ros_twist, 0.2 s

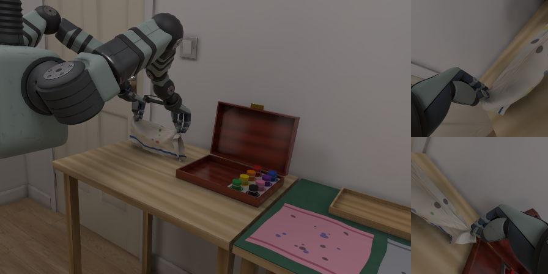R 613 -26 125, 8 0 -100, 100 6 8, 0, tips 12 34 104, 18 43 106, 3 41 106, -10 38 102. L 602 188 125, 7 1 -100, -100 -4 -7, 0, tips 14 -32 104, 19 -43 106, 3 -40 105, -11 -38 102. Base. Camera -275 -797 470, 77 56 -30, 61 -79 8

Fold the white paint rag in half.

right_twist: {linear: {x: -0.126, y: -0.007, z: -0.132}, angular: {x: 0.03, y: -0.42, z: 0.00}}
right_gripper: {position: 0.000}
right_thumb: {thumb_x: 0.000, thumb_y: 0.000, thumb_z: 0.000}
right_index: {index_x: 0.000, index_y: 0.000, index_z: 0.000}
right_middle: {middle_x: 0.000, middle_y: 0.000, middle_z: 0.000}
right_ring: {ring_x: 0.000, ring_y: 0.000, ring_z: 0.000}
left_twist: {linear: {x: -0.124, y: -0.004, z: -0.132}, angular: {x: -0.01, y: -0.44, z: 0.00}}
left_gripper: {position: 0.000}
left_thumb: {thumb_x: 0.000, thumb_y: 0.000, thumb_z: 0.000}
left_index: {index_x: 0.000, index_y: 0.000, index_z: 0.000}
left_middle: {middle_x: 0.000, middle_y: 0.000, middle_z: 0.000}
left_ring: {ring_x: 0.000, ring_y: 0.000, ring_z: 0.000}
cmd_vel: {linear: {x: 0.000, y: 0.000}, angular: {z: 0.00}}
